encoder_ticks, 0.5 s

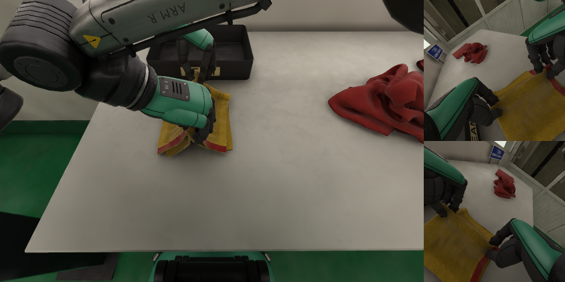R joints 129 -2 -100 99 -78 115 -2, 410 36 886, 14 -1 -99, 17 -99 4, 6, tips 16 31 125, 22 52 126, 6 52 126, -13 47 121, -28 49 110. L joints 97 28 -68 74 112 -86 -49, 555 33 884, -15 -1 -99, 13 99 -3, 5, tips 16 -32 125, 21 -52 126, 5 -53 126, -13 -48 122, -28 -49 109. Torso joints 131. Base. Head 0 41. Camera 202 0 1149, 54 0 -84, 0 -100 0
3516,2028,907,3180,1165,3356,2030,6,16,31,125,22,52,126,6,52,126,-13,47,121,-28,49,110,3146,2364,1273,2890,3323,1070,1493,5,16,-32,125,21,-52,126,5,-53,126,-13,-48,122,-28,-49,109,131,0,0,2048,2047,2516

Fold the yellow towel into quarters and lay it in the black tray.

3657,2030,871,3162,1247,3313,1930,0,19,69,107,18,29,115,5,42,120,-12,48,122,-28,49,110,3199,2347,1291,2846,3339,1035,1525,0,19,-70,107,19,-30,116,5,-42,121,-12,-47,122,-28,-50,109,131,0,0,2048,2048,2516
